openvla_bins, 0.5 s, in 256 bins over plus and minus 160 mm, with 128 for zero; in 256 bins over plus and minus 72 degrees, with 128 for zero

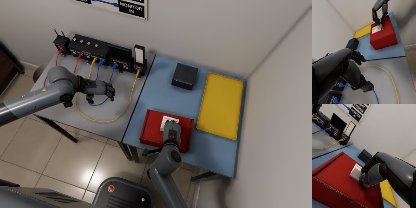R 54 115 857, 1 13 99, 22 -97 12, 0, tips 17 38 123, 24 53 125, 6 53 123, -13 48 120. L -246 -21 870, -4 42 91, -96 24 -15, 73, tips 17 -2 124, 28 -91 125, 6 -91 125, -17 -92 121. Base. Camera 950, 4 -42 -91

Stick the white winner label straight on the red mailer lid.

128 130 137 93 116 132 95 128 111 128 130 144 128 128 142 129 126 144 129 128 128 128 128 128 128 195 128 128 128 128 128 128 128 128 128 128 128 128 128 128 128
